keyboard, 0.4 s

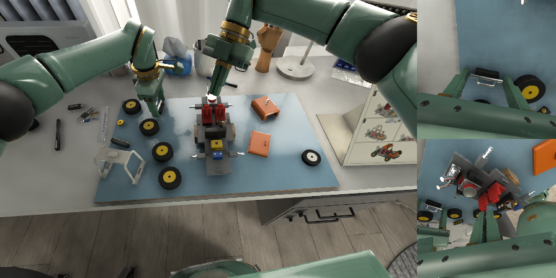R 17 322 372, -32 82 -47, 82 -1 -57, 4. L -165 428 422, 0 100 0, -10 0 -100, 65. Base. Head -9 56. Camera 457, 0 83 56, 100 0 0

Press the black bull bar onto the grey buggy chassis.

R> a4 f25 w22 i1 e12 l1 z3 L> d1 r2 s1 q1 x15
